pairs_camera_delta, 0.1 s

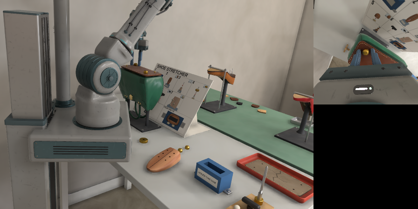R -109 -212 1420, -8 94 33, 97 16 -20, 30. Base. Camera 555, 9 -94 -32

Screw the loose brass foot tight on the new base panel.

position x=+0 y=+0 z=+0 rotation rx=-0.1 ry=+1.3 rz=+0.4 | base forward=+0 left=+0 turn_left=+0.0
